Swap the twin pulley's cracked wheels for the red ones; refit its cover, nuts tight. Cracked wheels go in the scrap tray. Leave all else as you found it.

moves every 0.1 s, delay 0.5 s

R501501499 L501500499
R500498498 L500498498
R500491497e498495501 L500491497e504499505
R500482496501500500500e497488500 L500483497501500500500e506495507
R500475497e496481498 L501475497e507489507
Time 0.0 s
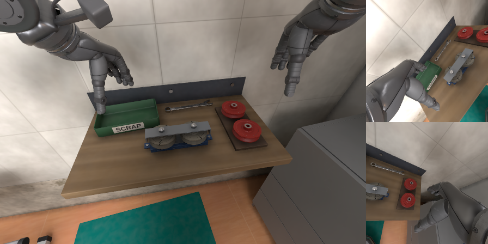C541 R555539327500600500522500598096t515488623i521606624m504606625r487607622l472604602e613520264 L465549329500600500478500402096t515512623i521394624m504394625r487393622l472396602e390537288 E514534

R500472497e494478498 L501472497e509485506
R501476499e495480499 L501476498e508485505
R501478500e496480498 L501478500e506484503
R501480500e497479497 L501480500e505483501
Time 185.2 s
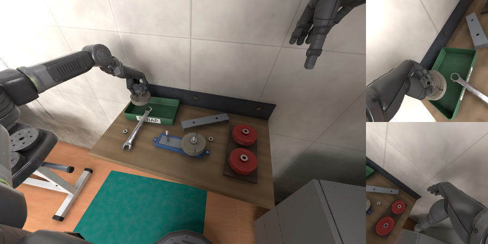C547 R567538335500600500523500597096t515488623i521606624m504606625r487607622l472604602e614524270 L454607393500600499427500431019t516470624i524435625m506435625r489457556l478458551e396555310 E514546

L498528499501499500500
L498531499
L498526499
L498518499
L498509500
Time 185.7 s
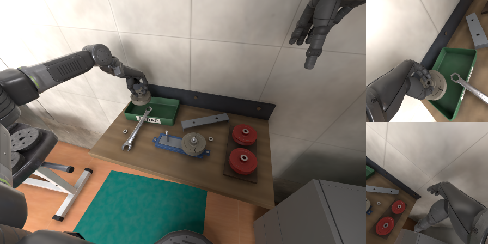C547 R567538335500600500523500597096t515488623i521606624m504606625r487607622l472604602e614524270 L454608393500600500427500431019t516470624i524435625m506435625r489457556l478458551e396555310 E514546

hold
hold
hold
Lt501495499i500502500m500503499
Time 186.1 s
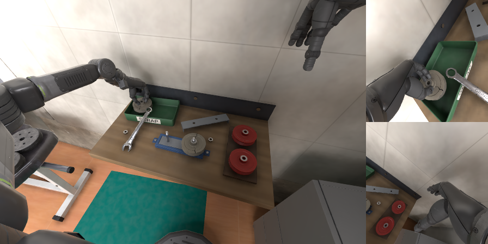C547 R567538335500600500523500597096t515488623i521606624m504606625r487607622l472604602e614524270 L454620393500600500428500430019t516470624i524435625m506435625r489457556l478458551e396559310 E514546

Lt501500500i500501500m500501500
Lt500501500i500499500m500499500
Lt500501500i500498500m500498500
L499502500t500502500i500497500m500497500
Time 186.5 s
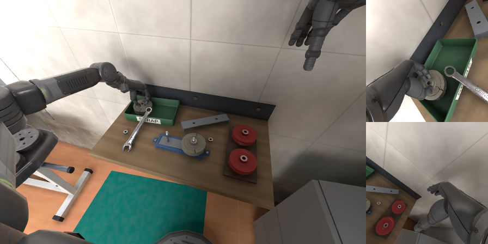C547 R567538335500600500523500597096t515488623i521606624m504606625r487607622l472604602e614524270 L453622393500600501428500430019t516470624i524435625m506435625r489457556l478458551e396560310 E514546

Lt500503500i500497500m500497500
Lt499506500i500496500m500495500r500502504l501502502
Lt499506500r500501503l500501503
Lt499506500i500497500r500502507l501502506
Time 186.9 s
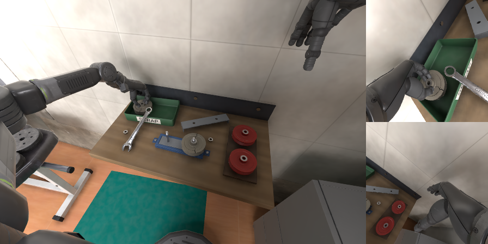C547 R567538335500600500523500597096t515488623i521606624m504606625r487607622l472604602e614524270 L453622393500600501428500430023t516472624i524434625m506434625r489457556l478458551e396560310 E514546

Lr500500504l500500504
Lr500500504l500500502
Lt500502500r500500502l500500502
Lr500500502
Lt500501500
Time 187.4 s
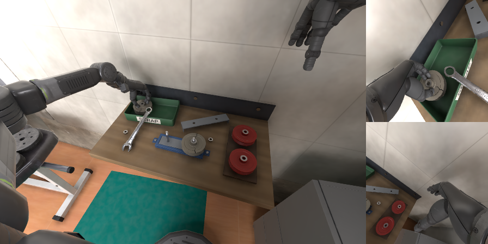C547 R567538336500600500523500597096t515488623i521606624m504606625r487607622l472604602e614524270 L454622393500600501428500430032t515476624i524430625m506429625r490458558l478459553e396560311 E514546

L498497501r500500501l501500501
L498489501t500499500r500501501
L499478499
L501469497500501500500t500498500r500501501l500501501
L510470489500502500500e499480499
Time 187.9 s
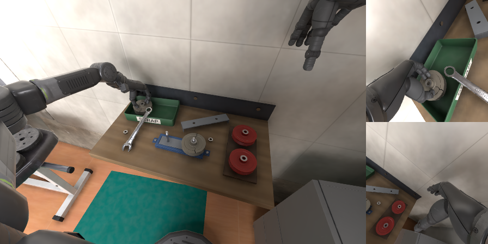C547 R567538336500600500523500597096t515488623i521606624m504606625r487607622l472604602e614524271 L454622393500600500428500430037t515480624i524428625m506428625r490459564l478460558e396560311 E514546

L523479476500504500500
L534491465499506500500
L539498460499507500500
L541500458500508500500
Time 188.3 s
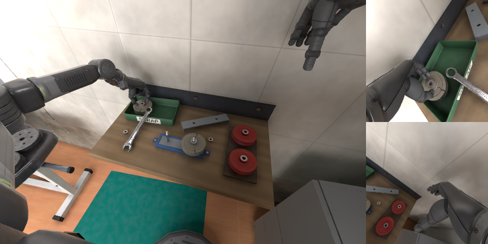C547 R567538335500600500523500597096t515488623i521606624m504606625r487607622l472604602e614524270 L454618393500600501428500431037t515480624i524428625m506428625r490459565l479460559e396558310 E514546

L541500458500508500500e507491506
L540499458500508499500e511490509
L541499458499507499500e515491512
L541498459499507500500e521492516
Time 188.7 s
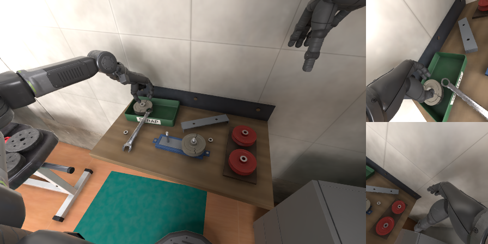C547 R567539336500600500523500597096t515488623i521606624m504606625r487607622l472604602e614524271 L462609385500600501425500434035t515478624i524428625m506428625r490460566l478461559e393554308 E514546

L541500459499508500500e524493518
L540500458500508500500e527493519
L540499458500507499500e530493520
L539500460500507499500
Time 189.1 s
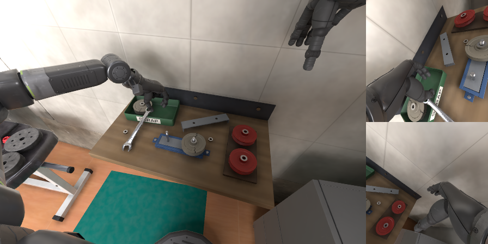C547 R567538335500600500523500597096t515488623i521606624m504606625r487607622l472604602e614524271 L478608369500600501418500442035t515478624i524428625m506428625r490460566l478461559e393551308 E514546

L538500461500507500500
L529504469500506500500
L515511483
L504513494
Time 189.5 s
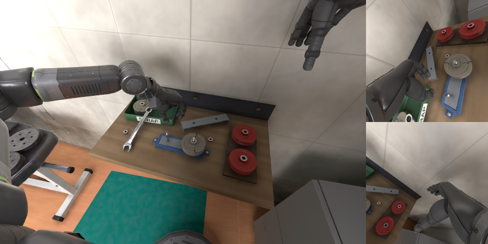C547 R567539336500600500523500597096t515488623i521606624m504606625r487607622l472604602e614524271 L495608353500600500413500451035t515478624i524428625m506428625r490460566l478461559e398550312 E514546

hold
L498503500
hold
hold
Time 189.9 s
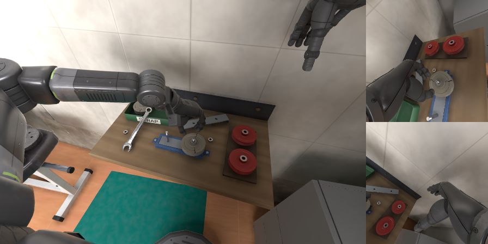C547 R567539336500600500523500597096t515488623i521606624m504606625r487607622l472604602e614524271 L510608338499600501409500459035t515478624i524428625m506428625r490460566l478461559e407549318 E514546

hold
hold
hold
L498506500
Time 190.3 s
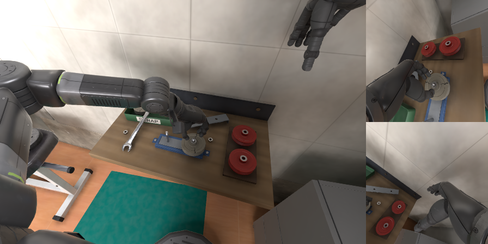C547 R567539336500600500523500597096t515488623i521606624m504606625r487607622l472604602e614524271 L512611336500600501409500459035t515478624i524428625m506428625r490460566l478461559e408551319 E514546

L498511500
L499516500499500500500
L499516500
L499516500e516503508
L499513500
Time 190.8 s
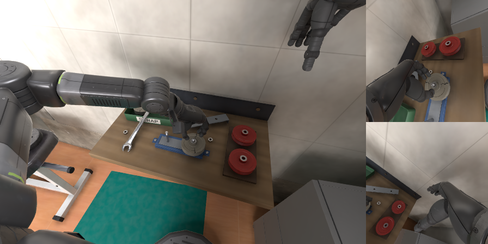C547 R567539336500600500523500597096t515488623i521606624m504606625r487607622l472604602e614524271 L512611337500600501409500459035t515478624i524428625m506428625r490460566l478461559e408551319 E514546

L498509500
hold
hold
Lt500498500i500502500m500502500
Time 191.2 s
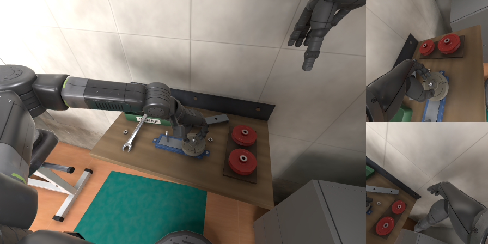C547 R567539336500600500523500597096t515488623i521606624m504606625r487607622l472604602e614524271 L512616337500600500409500459035t515478624i524428625m506428625r490460566l478461559e409554319 E514546

Lt500496500i500504500m500505500
hold
Lt500496500i500504500m500505500
Lt500496500i500504500m500505500
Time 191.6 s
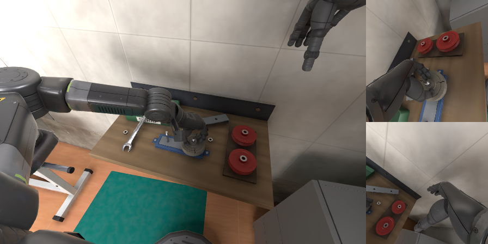C547 R567539336500600500523500597096t515488623i521606624m504606625r487607622l472604602e614524271 L512619337500600500409500459035t515478624i524428625m506428625r490460566l478461559e410555320 E514546

Lt500496500i500504500m500505500
Lt500495500i500504500m500505500
Lt500495500i500504500m500499500
Lt500495500i500504500m500499500
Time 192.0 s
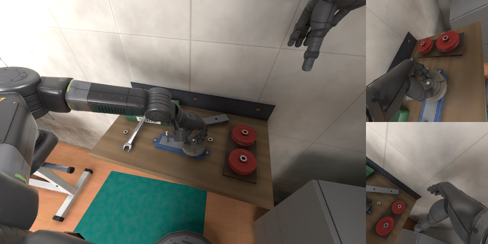C547 R567539336500600500523500597096t515488623i521606624m504606625r487607622l472604602e614524271 L512619337500600500409500459029t515476624i524432625m506433625r490460566l478461559e410555320 E514546

Lt500498500i499500500m500501500
Lt500494498i499502499m500504499l501500499
Lt501490497i499504498m500506498r500500497l501499498
Lt501487496i499506498m500506497l501499497
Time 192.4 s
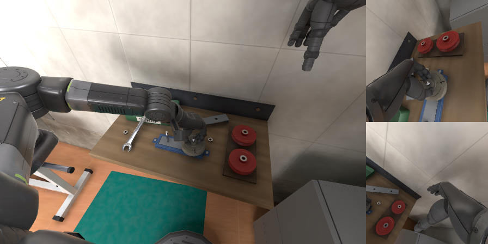C547 R567539336500600500523500597096t515488623i521606624m504606625r487607622l472604602e614524271 L512619337500600500409500459022t515473625i524437625m506437625r490460566l478461559e410555320 E514546

Lt501488497m500506498r500500497
Lr500500497l501500498
Ll501500498
Lr500500497l500500498
hold
